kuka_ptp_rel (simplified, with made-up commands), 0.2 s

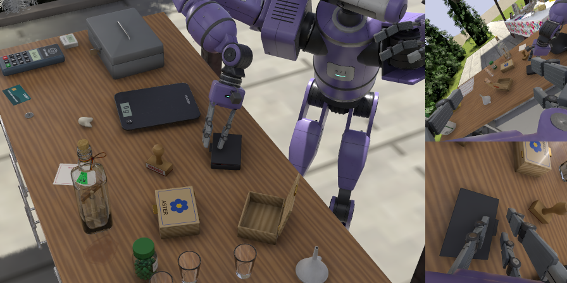R joints -6 117 38 134 -105 63 48, 521 -274 1066, 55 -7 -83, 28 -93 26, 32. L joints 130 132 -55 141 -46 39 -17, 396 149 1386, 67 -69 -28, -74 -57 -36, 128. Torso joints 426. Camera 1753 158 2231, -70 -25 -67, -35 94 1

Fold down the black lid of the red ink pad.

R: PTP_REL {A1 -0.45, A2 0.18, A3 -0.40, A4 -0.18, A5 -0.57, A6 -0.66, A7 0.20}
R: GRIP(32.0)
L: PTP_REL {A1 -0.20, A2 -0.23, A3 0.15, A4 -0.03, A5 -0.25, A6 -0.08, A7 0.25}
